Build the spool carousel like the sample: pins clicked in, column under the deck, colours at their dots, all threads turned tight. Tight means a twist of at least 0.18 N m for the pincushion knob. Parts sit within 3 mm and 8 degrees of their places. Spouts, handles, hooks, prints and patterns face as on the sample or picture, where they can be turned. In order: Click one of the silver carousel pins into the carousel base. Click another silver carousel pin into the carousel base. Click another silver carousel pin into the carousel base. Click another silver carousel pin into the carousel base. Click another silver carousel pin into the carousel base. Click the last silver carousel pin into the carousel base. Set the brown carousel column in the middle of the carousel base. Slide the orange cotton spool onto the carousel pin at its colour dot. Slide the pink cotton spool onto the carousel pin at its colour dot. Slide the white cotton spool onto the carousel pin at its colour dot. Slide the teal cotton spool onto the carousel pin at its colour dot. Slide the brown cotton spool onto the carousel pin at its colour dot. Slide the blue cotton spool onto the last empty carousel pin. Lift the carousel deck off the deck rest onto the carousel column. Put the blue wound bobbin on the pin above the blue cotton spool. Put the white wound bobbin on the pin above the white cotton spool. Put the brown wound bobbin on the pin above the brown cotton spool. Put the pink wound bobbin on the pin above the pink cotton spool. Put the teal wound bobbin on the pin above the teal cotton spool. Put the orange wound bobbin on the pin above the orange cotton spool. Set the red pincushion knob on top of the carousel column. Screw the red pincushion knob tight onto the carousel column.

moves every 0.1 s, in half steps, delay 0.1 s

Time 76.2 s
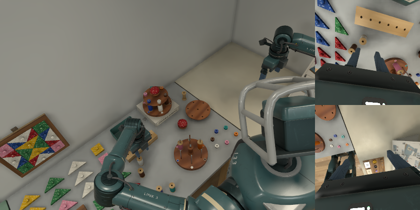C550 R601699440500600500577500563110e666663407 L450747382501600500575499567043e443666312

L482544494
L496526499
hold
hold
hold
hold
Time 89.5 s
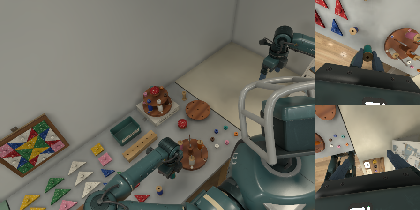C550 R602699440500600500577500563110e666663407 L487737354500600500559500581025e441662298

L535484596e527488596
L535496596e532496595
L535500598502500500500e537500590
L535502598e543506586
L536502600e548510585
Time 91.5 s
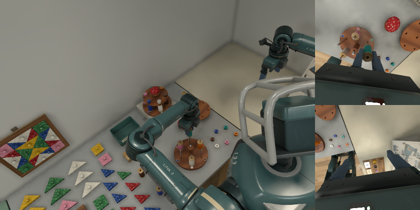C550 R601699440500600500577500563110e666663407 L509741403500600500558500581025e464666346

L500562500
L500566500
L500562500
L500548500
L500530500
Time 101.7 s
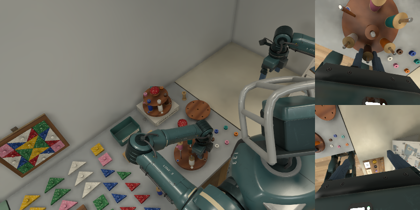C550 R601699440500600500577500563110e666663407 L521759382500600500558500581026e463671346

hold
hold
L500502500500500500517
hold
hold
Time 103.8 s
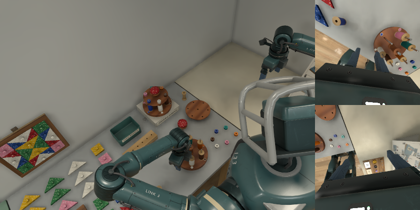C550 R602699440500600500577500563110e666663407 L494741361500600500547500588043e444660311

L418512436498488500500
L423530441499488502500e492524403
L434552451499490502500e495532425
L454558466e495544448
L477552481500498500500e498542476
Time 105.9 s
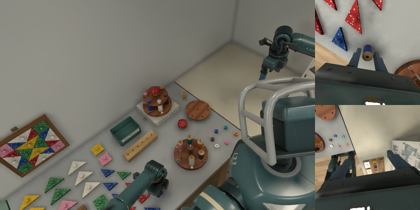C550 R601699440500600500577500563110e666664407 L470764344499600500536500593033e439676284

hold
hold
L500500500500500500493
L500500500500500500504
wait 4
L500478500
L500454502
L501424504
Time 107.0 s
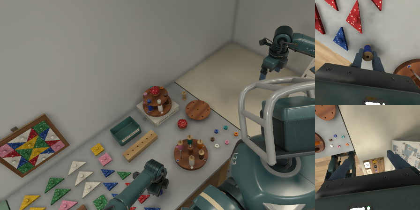C550 R601699440500600500577500563110e666664407 L470761344499600500536500593026e439676284

L504404507500498500500
L512398524500494500500
L523406542500492498500
L537428563500488498500
L547450579500484500500
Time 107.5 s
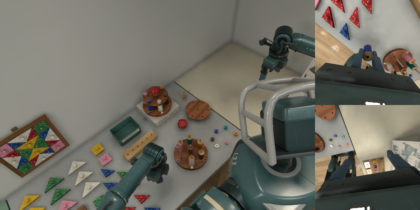C550 R602699440500600500577500563110e666664407 L473739348500600500533500595026e440667283

L554474590500482500500e513468614
L557492595502480500500e521476616
L555504595502482500500e529490614
L552510590502482500500e532500601
L540514566501486498500
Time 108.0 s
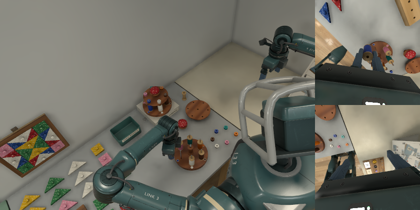C550 R602699440500600500577500563110e666663407 L488733374500600500515500599026e444660312

L527518543502492500500
L511512520
hold
hold
hold
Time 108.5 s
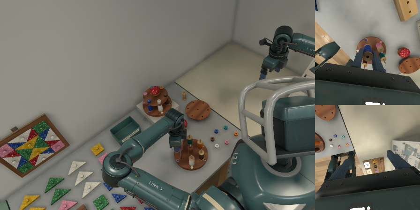C550 R602699440500600500577500563110e666663407 L493736382500600500510500599026e449661324

L513504503
L526508504
L521512503
L511514501
L504524501
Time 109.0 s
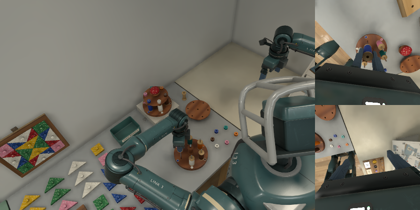C550 R602699440500600500577500563110e666663407 L497737382500600500510500599026e450662327

L502538500
L500552500
L500564500
L500568500e504532516
L500564500e503532514
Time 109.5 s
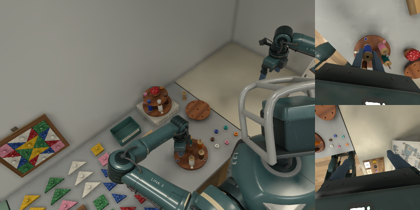C550 R601699440500600500577500563110e666663407 L497750382500600500510500599026e450668329

L500548500e502522508
Re500496498 L502530500
L500514500
L500504500
hold
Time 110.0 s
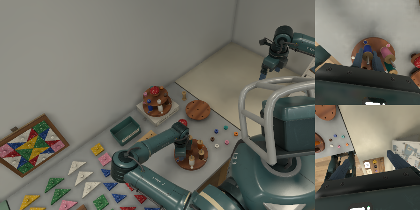C550 R602699440500600500577500563110e666663407 L497759382500600500510500600026e451673332

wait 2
R500500500500502500500
R499502502499508502500
R497504505499514502500e501510504
R495506505497518503500
R494508508495524505500e498518509
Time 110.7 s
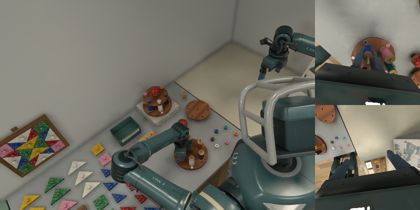C550 R601700441498600499582502558110e666663407 L497759382500600500510500599026e451673332

R494510508496530507500e500522506
R492512510496534507500e498526509
R488514511493538506500e495522512
R485514512489542507500e493524514
R483516513489546507500e492530517
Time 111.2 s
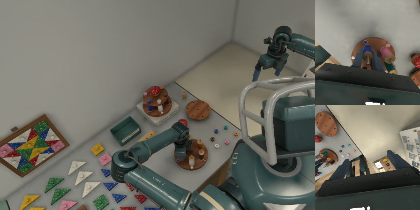C550 R599703444492600495595509530110e666669409 L497759382500600500510500600026e451673332

R479516514487550505500e488532518
R477518514484554504500e487530520
R473520515484556504500
R469520514484558502500e481532521
R464518513482560501500
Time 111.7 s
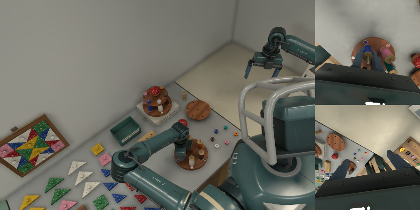C550 R593707447483598489597515481110e662677414 L497759382500600500510500600026e451673332

R460518514479562499500
R456518515479562497500e468528529
R454516514480562493500e473502525
R452512512479564491500e468500527
R447512511479564489500e462512528
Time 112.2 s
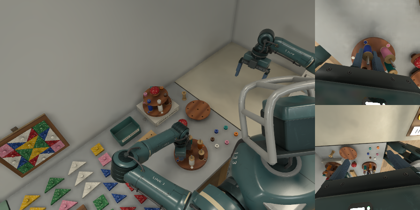C550 R582712451477596481571503430110e654685422 L497759382500600500510500600026e451673332

R445512512478564487500e456510530
R443510510481564484500e455508528
R442506508483562484500e450502529
R444504506485562481500e451496527
R446500508487562481500e451490525
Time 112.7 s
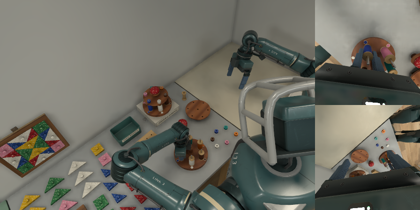C550 R568714453477595477526483405110e642687430 L497759382500600500510500600026e451673332

R446498508489562480500e450486523
R448496507491560480500e450482521
R450494507493560479500e451478519
R454492506497558478500e451476517
R456488505499556480500e454476514
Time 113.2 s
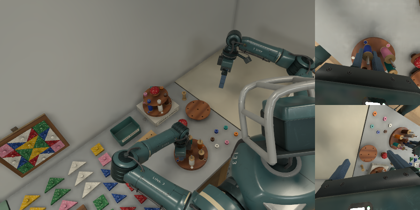C550 R553713456484596479462474411110e628682436 L497759382500600500510500600026e451673332

R460488506501554481500e457472511 Le500502500
R465486507504554483500e457472509
R467486508504550484500e462472506
R469484508507548486500e464470503
R473484507507544488500e466472503
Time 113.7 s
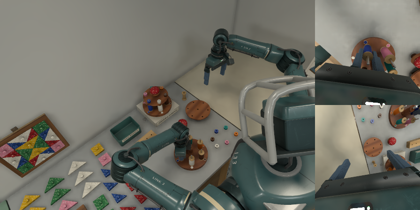C550 R543710457492599487422485440110e617675439 L497759382500600500510500600026e451673332

R477484508508542490500e469474502
R482486509508538490500e475472498
R484486508508532492500e479474497
R485486506507528494500
R489488505507524496500
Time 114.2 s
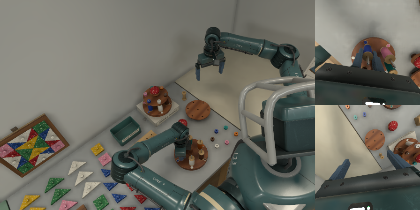C550 R538705460498600496405497470110e609668439 L497759382500600500510500600026e451674332

R491492504505518497500
R493492504503514497500
R497496503503510497500e495486497
R498498500502504500500
hold
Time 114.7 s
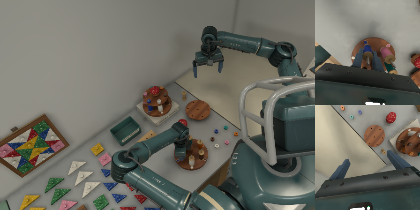C550 R536704460500600500401500484110e606665438 L497759382500600500510500600026e451673332

hold
hold
L500502500500500498517
hold
L500500500
hold
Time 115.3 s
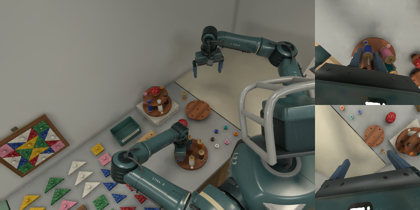C550 R536704460500600500401500484110e606664438 L497760382501600500510500600039e451674332

R499508502500500500460 L500490500
R492522510500500500460 L500470500
R485542520500500500460 L500444502
R477562531500500500460 L501420504
R470578535500500500460 L513420519499496496460
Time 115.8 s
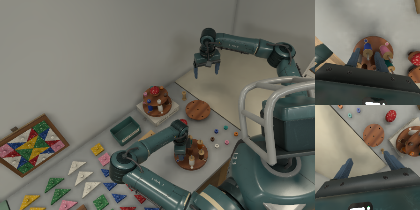C550 R535707462500600500401500484091e604666439 L497755382501600500510500600043e450670330

R468584537500500500466 L534446553499492490460
R470588537 L552474582498488484460
R474590536 L559490592499486480468
R477592531 L559496592499486480500e546524560
R479594524 L559500592501486479500e553524561
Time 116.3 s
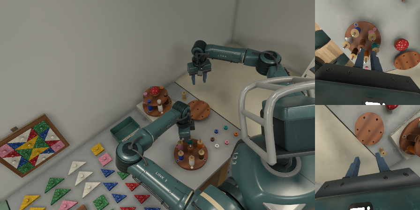C550 R527730472500600499401500484044e593676439 L507740397511599500502500600015e457669339

R484594519 L559502594501486481500
R489592513 L559506592503488481500
R492580508 L558518590503488481500
R497558505 L553536586504488483500
R499536502 L545558571504488484500
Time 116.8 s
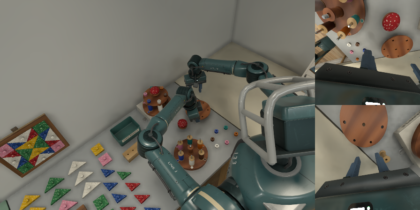C550 R523754477500600499401500484044e585688437 L522742421529596502490501600000e473678354

R500516500 L532578552503492489500
L519582532502496493500
L508568516
L501544506
L498520500
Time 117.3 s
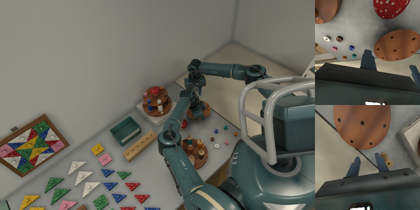C550 R523759477500600500401500484044e584690436 L530759434538592505484501599000e488692361

hold
hold
hold
R495514497 L499514502500498502500
R490528494 L497528505
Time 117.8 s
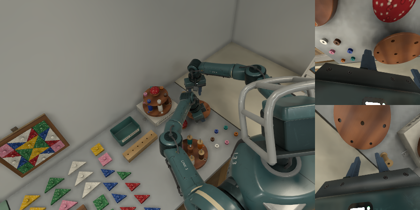C550 R523759477500600500401500484044e584690436 L530761434538592506484500599000e488694361

R490538494 L499524504
R495538497502500500500
R499528494 L499508504
R502514491 L498516507
R501504489 L498514509
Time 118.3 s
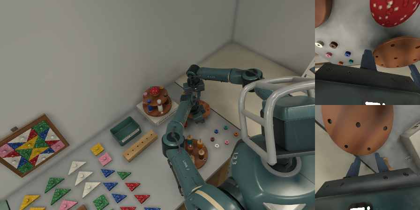C550 R521767476500600500401500484044e581694434 L530765435537593506483500599000e491696361

R503502489 L499504513
R503500487 L498500515
R501500487 L500498515
R498502484 L497498513
R498504484496500499500
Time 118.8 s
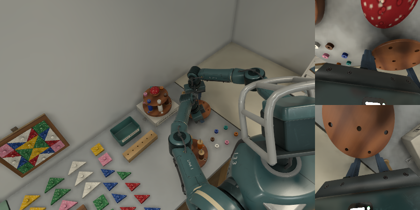C550 R522767475500600502401500484044e584694435 L530768437537593505484501599000e497698363

hold
hold
R496486484 L497482511
R496466483 L497462511
R495440479 L493436506
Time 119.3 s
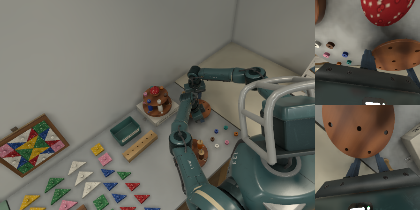C550 R522765475500600503401500484044e584693436 L530766437537593504484502599000e497697363

R495426470496502499500 L491418498504500501500
R493420456494506500500 L485414483504502501500
R489426441494508500500 L481420468504506499500
R485442423494510500500 L475436451504508499500
R484458411494512500500 L472452437504510499500
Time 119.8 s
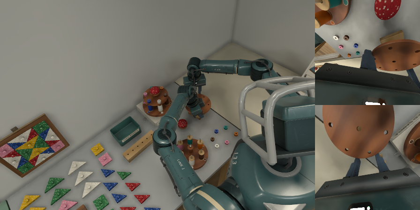C550 R521746467500600503401500488044e589684438 L527747430537593503488502599000e483686360

R484476403494514500500 L469470427506512499500
R482488397496514499500 L468482423506512499500e424474443
R482498395496514501500 L468490422504512499500
R482500395494514501500e489496499 L468492423502512500500
R482500395494516501500e485492498 L470494423504514499500
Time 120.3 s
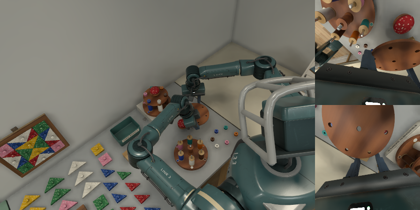C550 R517742445500600503400500500044e592681439 L519742407537593499500502600000e462679346

R480500396494514501500e476496496 L470494423504514499500
R479500394494514501500 L470496421503514497500
R481500393494516501500 L470496423503512497500
R482500395494516501500 L472496423504512499500
R482502397494514501500 L473498426504514499500
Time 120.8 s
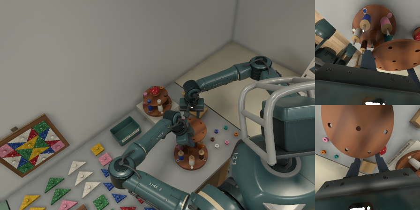C550 R514742425501600503401500512044e587680438 L511742386537593494512502599000e449678329

R484506413494512501500 L479502441504512499500
R487510433494510501500 L486504460504508499500
R491508457 L494502485
hold
hold
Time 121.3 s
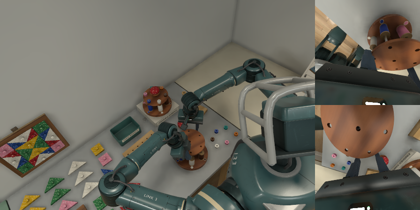C550 R511744409501600503402500520044e580681436 L505744371536593491521502598000e443678316

hold
R497508482494502501500 L506506509
R501516479 L508514506
R501516479 L508514506
R497512482496502501500 L504510509504500499500
R496510484 L505508511
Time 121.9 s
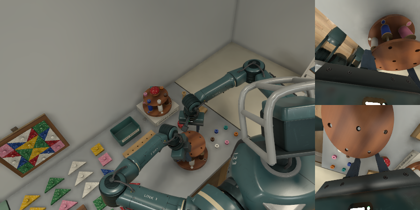C550 R512746408501600502402501520044e580682436 L506746370536593491521502598000e443680316

R495510487 L505506511506500499500
R495506487
L503498512
hold
hold
R496506484 L503502512
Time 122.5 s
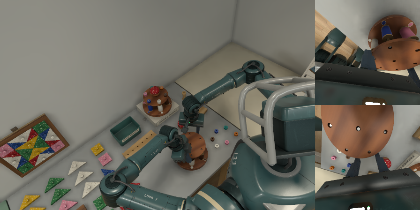C550 R512748408501600502402501521044e580683436 L506748370536593490521502598000e443681316

R496512484 L503510512
R494518485 L503514512
R494518485 L505514511e501500504
R494518485 L505514511
R496516484 L503512512
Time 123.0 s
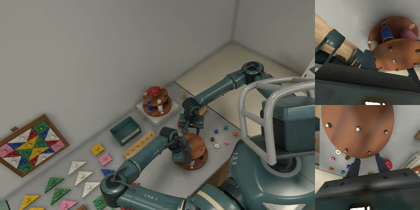C550 R512751408501600502402501521044e580685435 L506752370536593491521502598000e443682316

L503506512
R494504485
hold
hold
R496502493 L501502506
R498502499 L500502500
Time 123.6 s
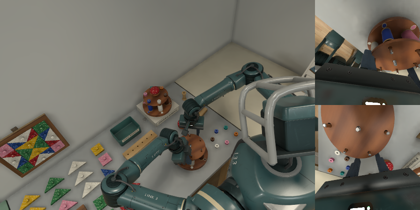C550 R512753408502600502402501521044e579685435 L506753370536593491521501598000e443682317

R500500506 L499500494
R501498510 L498500490
R502498510
L499500496
hold
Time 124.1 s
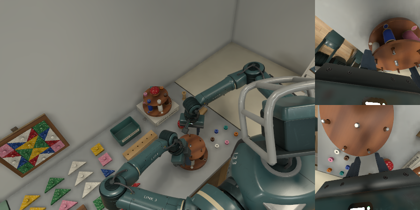C550 R513753409501600500402501521044e581686436 L505753369536593493521500598000e442682314

hold
R500482500 L502480500
R502464501500502500500 L500456498
R520450507500504502500 L493430496
R545450515500506500490 L485416489501500504500
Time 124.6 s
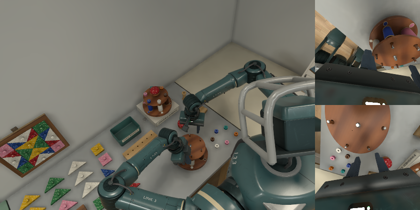C550 R513748409500600500402500522044e582684436 L505747368536593493521500598000e442680314

R568464524500508500500 L462422473501500510500
R586486530500510500500 L439442454503500518500
R593506532500512500500 L423466441503500522500e489466416
R588520529500512500500 L418484436503500522500e494478411
R577544526500510498500 L413496435504500524500
